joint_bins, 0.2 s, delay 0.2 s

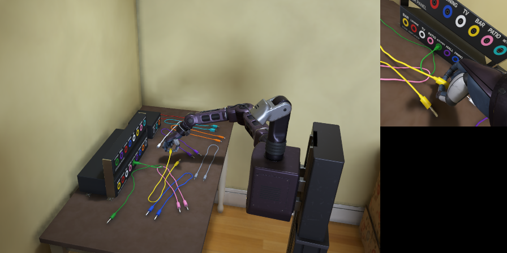R joints 90 69 -104 78 108 -40 -5, 550 -367 66, -3 21 -98, 99 16 0, 2, tips 15 28 90, 16 48 91, 6 38 53, -9 36 47, -18 35 43. Torso joints 574. Base. Camera 44 1069 1054, 24 -84 -48, -96 -28 1

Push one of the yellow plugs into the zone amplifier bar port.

121 133 137 125 146 110 87 0 128 127 129 128 129 129 128 128 128 128 128 128 128 128 128 128 128 128 128
